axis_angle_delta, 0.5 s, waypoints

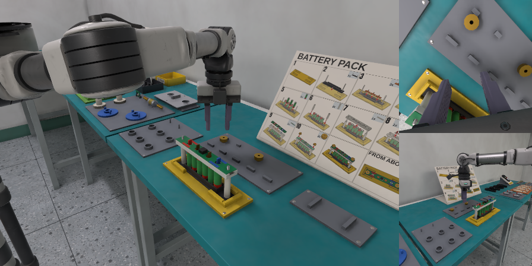R 669 -185 93, -1 0 -100, 82 -57 0, 42. Base. Camera 230 -702 409, 53 72 -45, 80 -59 -1

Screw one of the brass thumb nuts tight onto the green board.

position: 6.2 4.3 -2.8; rotation: 0.00 -0.02 1.00 28.6
base: 0.0 0.0 0.0
